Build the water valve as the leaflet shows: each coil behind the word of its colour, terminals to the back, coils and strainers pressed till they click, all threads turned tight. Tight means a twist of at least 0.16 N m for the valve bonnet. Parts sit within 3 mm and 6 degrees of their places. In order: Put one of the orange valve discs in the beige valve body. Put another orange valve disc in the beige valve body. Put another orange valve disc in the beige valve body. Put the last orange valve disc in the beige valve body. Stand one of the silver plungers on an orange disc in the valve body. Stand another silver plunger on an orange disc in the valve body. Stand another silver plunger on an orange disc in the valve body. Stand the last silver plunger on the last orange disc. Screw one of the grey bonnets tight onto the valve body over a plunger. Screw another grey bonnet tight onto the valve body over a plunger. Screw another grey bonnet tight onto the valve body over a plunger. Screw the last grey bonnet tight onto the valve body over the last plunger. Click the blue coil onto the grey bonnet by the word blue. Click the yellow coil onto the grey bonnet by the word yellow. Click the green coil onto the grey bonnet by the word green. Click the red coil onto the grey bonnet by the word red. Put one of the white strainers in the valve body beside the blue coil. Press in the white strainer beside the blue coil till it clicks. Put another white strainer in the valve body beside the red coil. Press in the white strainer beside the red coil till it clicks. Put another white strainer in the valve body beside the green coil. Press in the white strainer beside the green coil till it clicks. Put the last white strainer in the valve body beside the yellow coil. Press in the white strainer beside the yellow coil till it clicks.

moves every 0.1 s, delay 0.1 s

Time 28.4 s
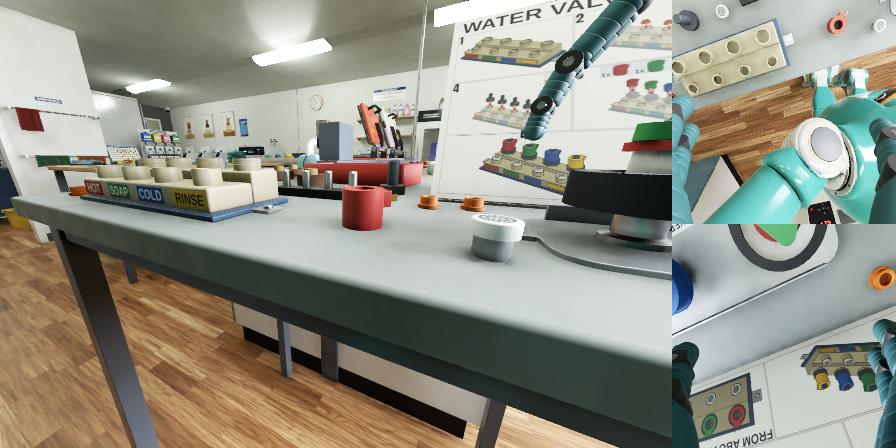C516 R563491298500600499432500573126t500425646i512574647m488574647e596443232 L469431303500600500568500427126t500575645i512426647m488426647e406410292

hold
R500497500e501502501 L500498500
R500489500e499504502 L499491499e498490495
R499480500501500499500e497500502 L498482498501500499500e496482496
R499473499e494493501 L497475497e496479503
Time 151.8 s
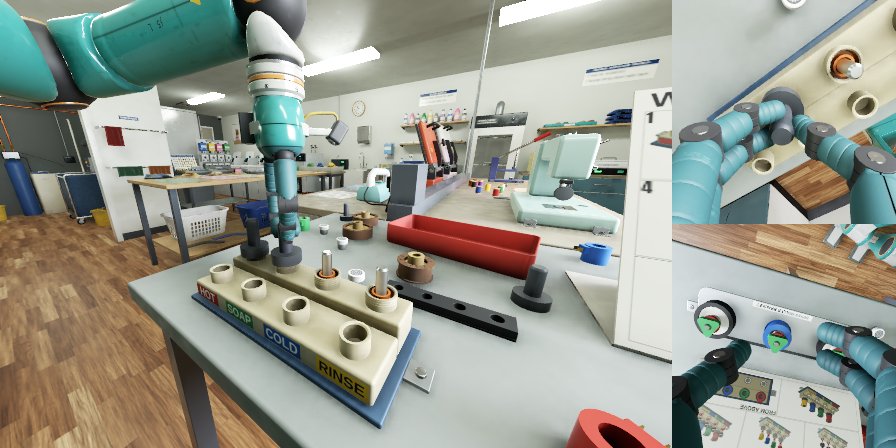C516 R594485216500600500404500527050t500466646i512533647m488533647e596445143 L483520319500600500519500402006t500513645i512493646m488488646e410472330

L498501501500555500500e499499499
L498501501500554500500
L498501502501555500500
L498501502501555500500
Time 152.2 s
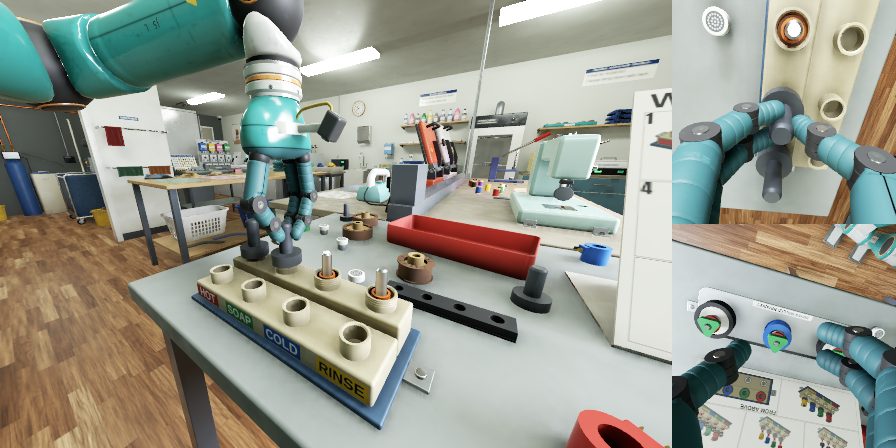C516 R594485216500600500404500527050t500466646i512533647m488533647e596445143 L483521319500600500441500419006t500513645i512492646m488488646e409473330

L498501502501553500500
L499501502500547500500
L499501502500538500500
L499501502500522500500
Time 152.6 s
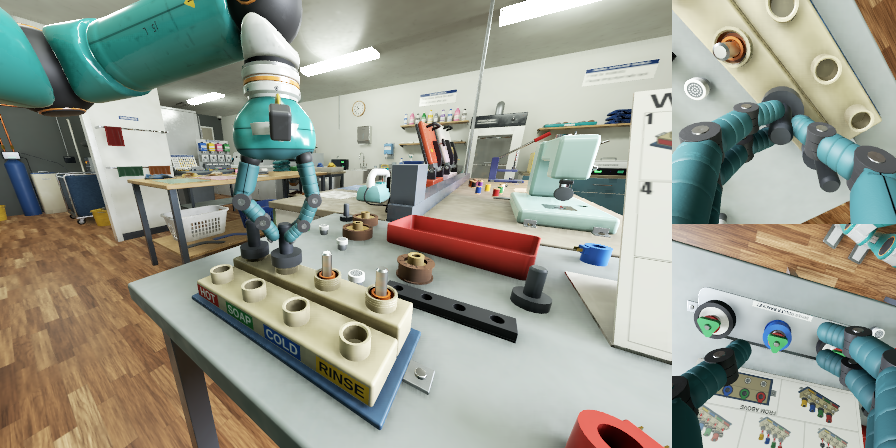C516 R594486216500600500404500527050t500466646i512533647m488533647e596445143 L482521319500600500403500476006t500513645i512492646m488488646e409474330

hold
L500501502500501500500
hold
hold
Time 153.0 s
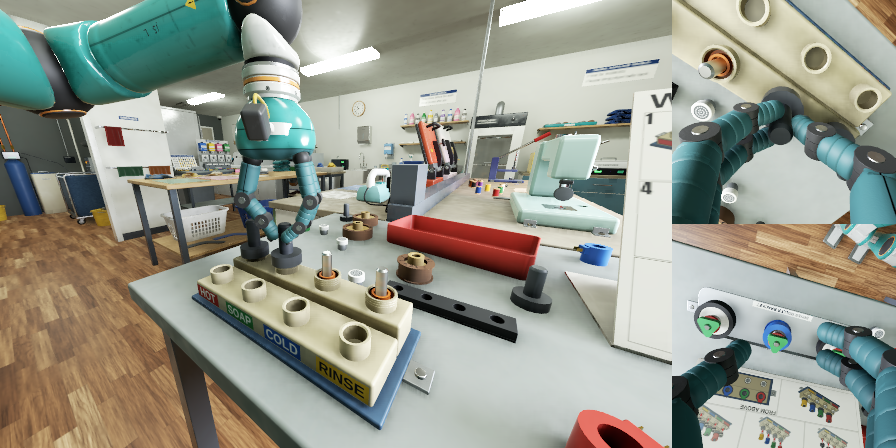C516 R594486216500600500404500527050t500466646i512533647m488533647e596445143 L482521319500600499400500503005t500513645i512492646m488488646e409475330

Lt500490496i500505498m500509497
L500501503501498500500t500497499i500502499m500503499
L500501503501492500500t500501500i500499500m500499500
L500501503500483500500t500502500i500498500m500498500
L500501503500469500500t500503500i500497500m500497500
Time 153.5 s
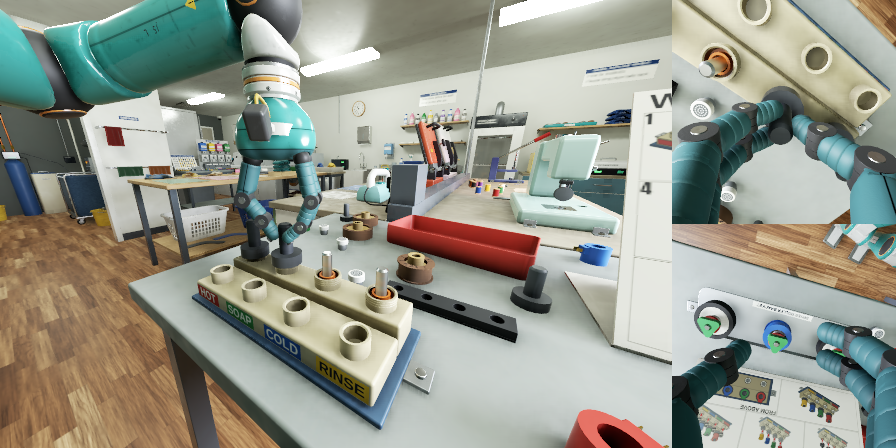C516 R594486216500600500404500527050t500466646i512533647m488533647e596445143 L482521319500600500400500501007t500513645i512491646m488487646e409475330

L500501502500456500500t500503500i500497500m500497500
L500500502500449500500t500503500i500497500
L500500502500447500500t500501500i500497500m500499500
L500500501500446500500i500498500
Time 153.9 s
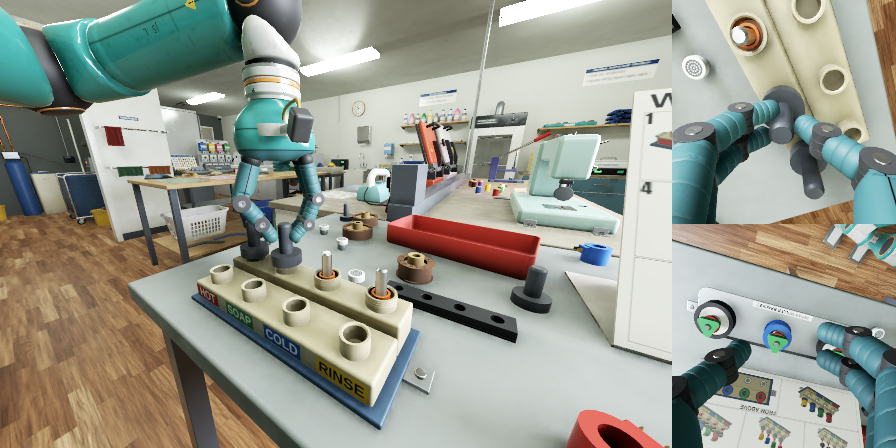C516 R594486216500600500404500527050t500466646i512533647m488533647e596445143 L482521319500600500412500453013t500517645i512489646m488484646e409474330

L500499499499446500500t500499500m500501500
L501499499499447500500i500501500
L501500500500446501500i500501500
L501501500500447501500
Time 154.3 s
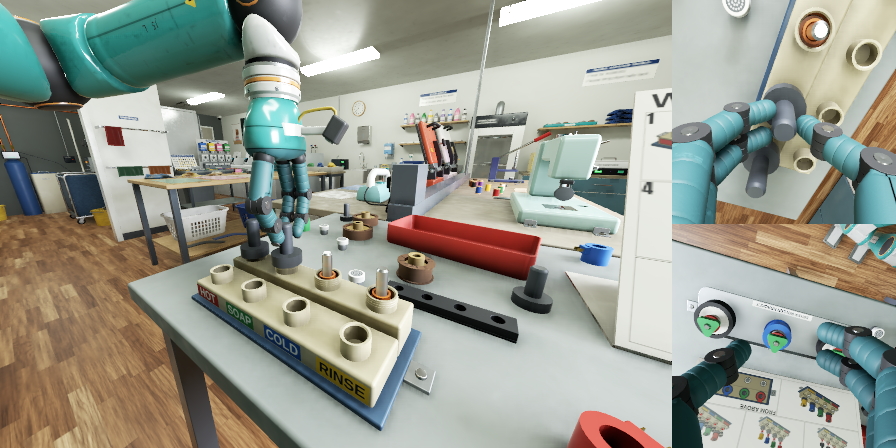C516 R594485216500600500404500527050t500466646i512533647m488533647e596445143 L483521319500600500482500402015t500517645i512486646m488484646e409472330

L501500500500447500500
L500500501500447500500
L500500501500447500500t500499499
L501500501500447500500
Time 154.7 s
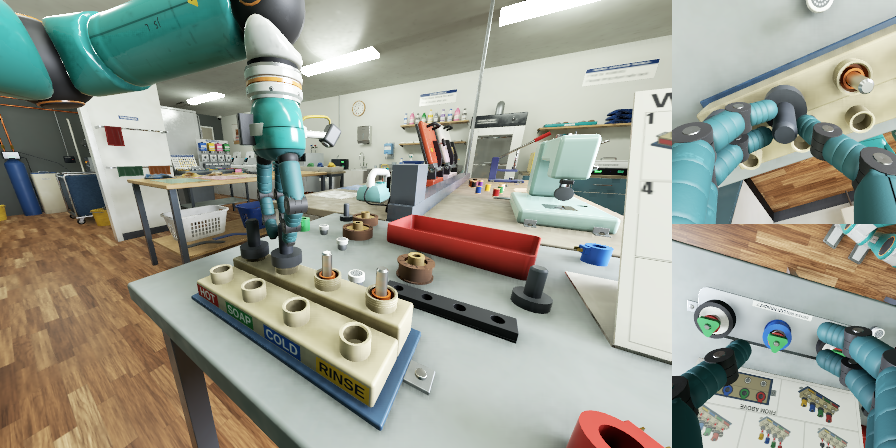C516 R594485216500600500404500527050t500466646i512533647m488533647e596445143 L483521319500600500557500418015t500518645i512487646m488484646e409472330

L501500501500446500500
L500500501499446500500
L500500500499447500500t500499500
L500500500500447500500e499492499
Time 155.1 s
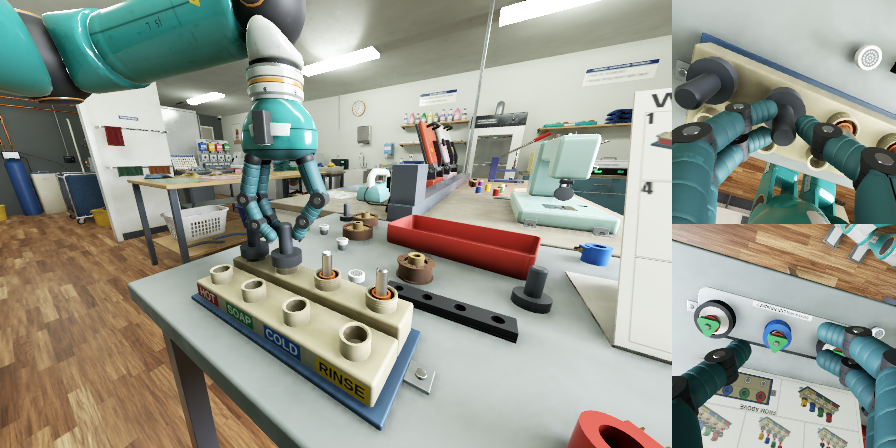C516 R594485216500600500404500527050t500466646i512533647m488533647e596445143 L483521320500600500599500484014t500517644i512487646m488484646e409471330

L500500500500447500500
L499500500500448500500t500501500i500497500m500499500
L499501500499447500500i500496500
L500500501499447500500t500502501
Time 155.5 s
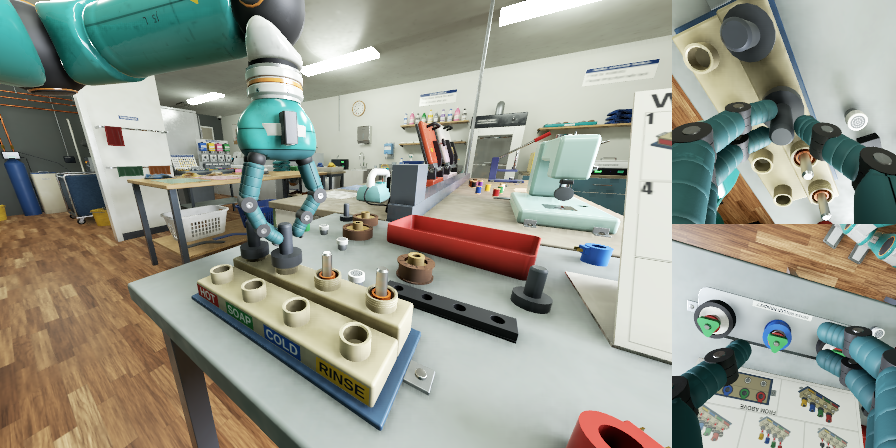C516 R594485216500600500404500527050t500466646i512533647m488533647e596445143 L483521320500600500581500559014t500516645i512487646m488484646e409468330

L500500501499446501500m500499500
L499500500500447501500
L499500500500447500500
L500500500500448500500
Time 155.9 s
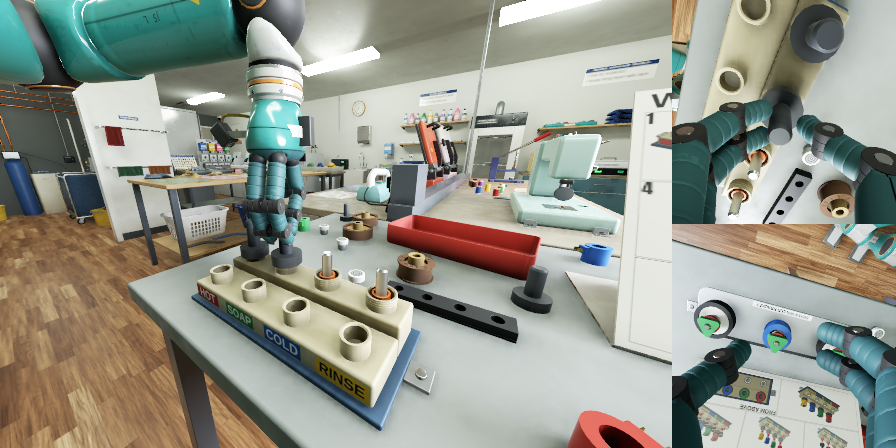C516 R594486216500600500404500527050t500466646i512533647m488533647e596445143 L483521320500600500514500599018t500518645i512483646m488483646e408467329

L500500500499447500500t500496500i500503500m500504500
L500500500499447500500t500495500i500504500
L499500499500449500500t500495500m500504500
L499500499500458500500t500495500i500499500m500505500
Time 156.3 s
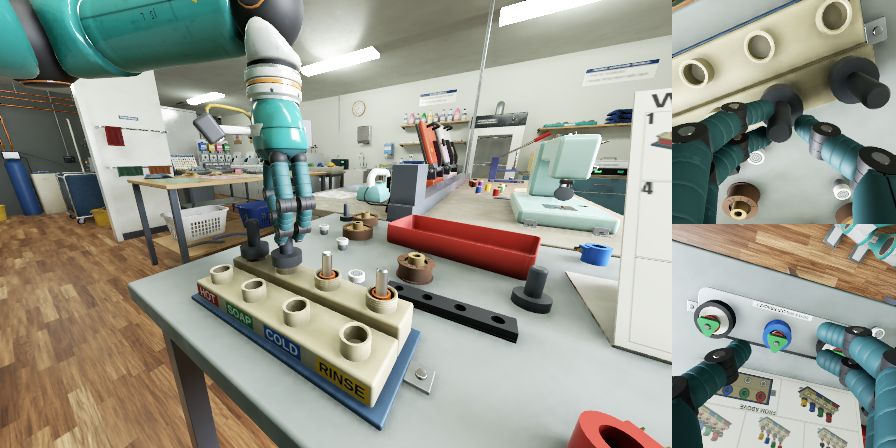C516 R594485216500600500404500527050t500466646i512533647m488533647e596445143 L483521320500600500439500580013t500516646i512485646m488485646e408466329

L500500500500469500500t500499500m500502500
L500500501500483500500t500495498i500504499m500503499
L500500500t500491496i500508498m500506497
Lt500492496i500507498m500505498
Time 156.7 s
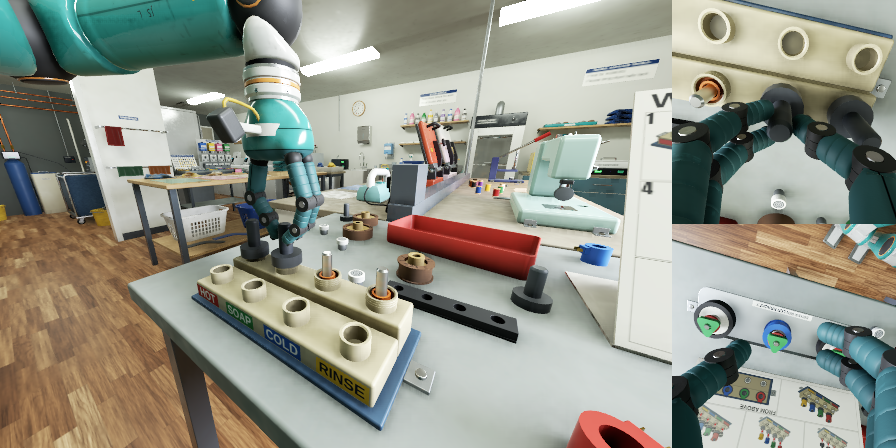C516 R594485216500600500404500527050t500466646i512533647m488533647e596445143 L482521320500600500410500543010t500513646i512485646m488488647e408465329

Lt500494497i500505498m500503498
L500500500500503500500t500492497i500506498m500504499
L500500500500515500500t500491496i500507497m500504498
L501500500500530500500m500505498
